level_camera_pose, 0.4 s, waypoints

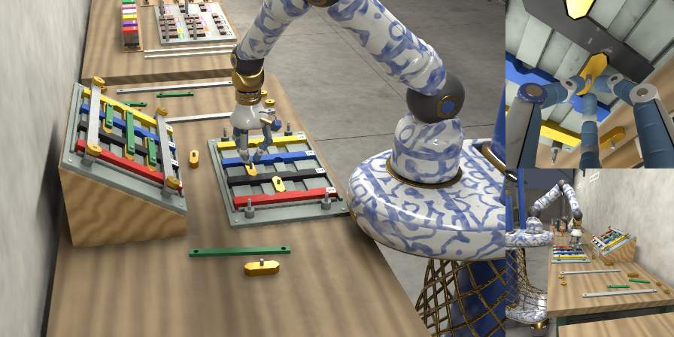R -8 723 1289, 2 100 -1, -97 1 -24, 12, tips 0 -14 146, 12 7 146, -12 7 146. Base. Camera 784, 0 51 86, 100 0 0
R498681572502600499403501476012t500500500i500500500m500500500 B500500500

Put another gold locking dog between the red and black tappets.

R498680568502600499404502471019t500497500i503502500m497502500
